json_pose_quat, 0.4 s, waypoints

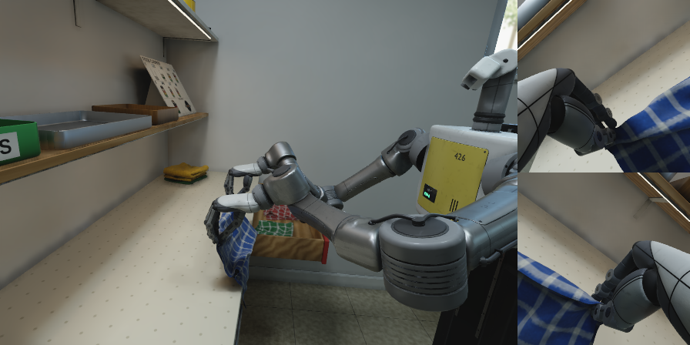R 724 -224 957, 31 -3 -95, 95 -7 31, 0, tips 16 36 134, 25 51 135, 7 53 136, -12 52 131. L 742 64 957, 32 -3 -95, -95 6 -32, 0, tips 17 -41 134, 25 -56 136, 6 -56 135, -11 -52 131. Base. Camera 681 741 1313, -5 -96 -26, -100 3 7
{"right": {"position": [0.724, -0.224, 0.957], "rotation": [0.117, 0.723, 0.673, 0.106], "gripper": 0.000, "thumb": [0.016, 0.036, 0.134], "index": [0.025, 0.051, 0.135], "middle": [0.007, 0.053, 0.136], "ring": [-0.012, 0.052, 0.131]}, "left": {"position": [0.742, 0.064, 0.957], "rotation": [0.108, -0.674, 0.721, -0.119], "gripper": 0.000, "thumb": [0.017, -0.041, 0.134], "index": [0.025, -0.056, 0.136], "middle": [0.006, -0.056, 0.135], "ring": [-0.011, -0.052, 0.131]}, "base": [0.000, 0.000, 0.000]}

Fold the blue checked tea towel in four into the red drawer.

{"right": {"position": [0.694, -0.205, 0.982], "rotation": [0.149, 0.717, 0.667, 0.135], "thumb": [0.017, 0.047, 0.131], "index": [0.023, 0.045, 0.132], "middle": [0.006, 0.047, 0.134]}, "left": {"position": [0.713, 0.082, 0.982], "rotation": [0.138, -0.668, 0.716, -0.151], "thumb": [0.018, -0.052, 0.131], "index": [0.023, -0.048, 0.133], "middle": [0.007, -0.053, 0.133], "ring": [-0.011, -0.053, 0.131]}}
